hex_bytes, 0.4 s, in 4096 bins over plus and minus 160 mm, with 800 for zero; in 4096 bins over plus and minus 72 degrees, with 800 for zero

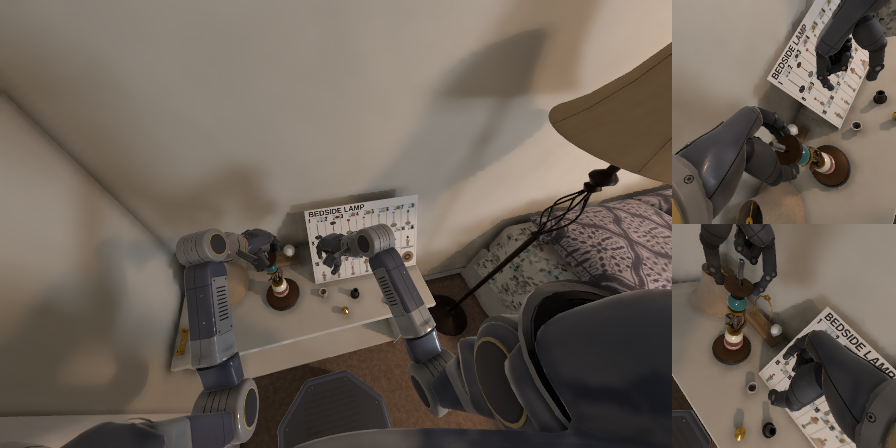R -28 608 346, -16 98 -13, -62 0 79, 35, tips 15 12 124, 14 81 126, 7 44 74, -10 40 66, -21 39 60. L -199 568 340, 0 100 0, -37 0 -93, 45, tips 15 -15 124, 24 -75 125, 7 -76 126, -10 -43 56, -22 -42 51. Base. Camera 832, 0 77 64, 100 0 0

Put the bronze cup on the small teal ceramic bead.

800800800800800800A258008008008008008008008008008008008008008008007FD80581F800800800AEB800800800800800800800800800800800800800800800800800800
